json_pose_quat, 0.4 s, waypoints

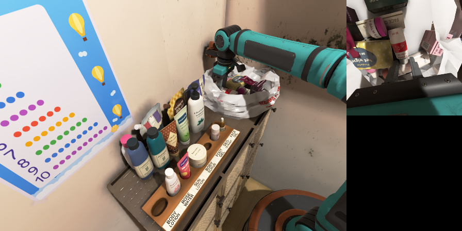R 636 -187 63, 5 5 -100, 2 100 5, 29. Camera 306 447 601, 52 -48 -71, -76 -64 -13
{"arm": {"position": [0.636, -0.187, 0.063], "rotation": [0.024, 0.010, 0.999, 0.026], "gripper": 0.029}}

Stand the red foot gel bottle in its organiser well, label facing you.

{"arm": {"position": [0.636, -0.187, 0.053], "rotation": [0.026, 0.010, 0.999, 0.030]}}
